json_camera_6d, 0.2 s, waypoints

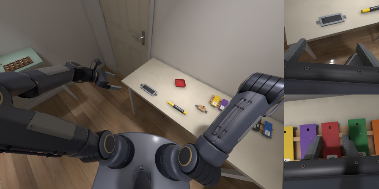R 694 93 719, 38 11 92, 74 55 -38, 46. L -167 -82 600, 66 10 74, 46 73 -51, 110. Base. Camera 683, 0 -56 -83
{"right": {"position": [0.694, 0.093, 0.719], "rotation": [0.550, -0.826, -0.125, 0.744, 0.552, -0.377], "gripper": 0.046}, "left": {"position": [-0.167, -0.082, 0.600], "rotation": [0.592, -0.677, -0.437, 0.456, 0.728, -0.511], "gripper": 0.110}, "base": [0.000, 0.000, 0.000]}

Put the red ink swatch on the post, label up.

{"right": {"position": [0.694, 0.097, 0.725], "rotation": [0.549, -0.826, -0.127, 0.744, 0.552, -0.376], "gripper": 0.046}, "left": {"position": [-0.167, -0.082, 0.600], "rotation": [0.591, -0.677, -0.438, 0.456, 0.729, -0.511], "gripper": 0.110}, "base": [0.000, 0.000, 0.000]}
